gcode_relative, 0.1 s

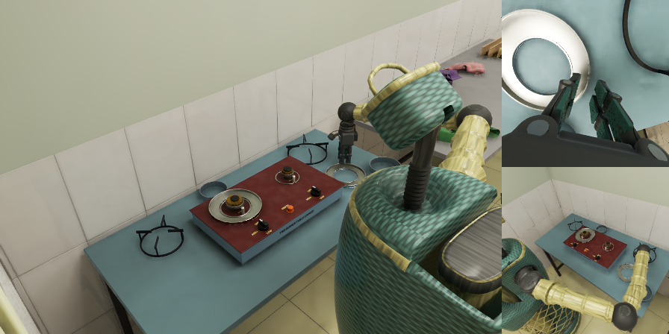R 720 -553 47, 0 0 -100, 78 -62 0, 28. Base. Camera -328 695 1080, 68 -47 -56, -60 -80 -6

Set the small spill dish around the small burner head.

G91 G1 X0.0 Y1.5 Z-3.0
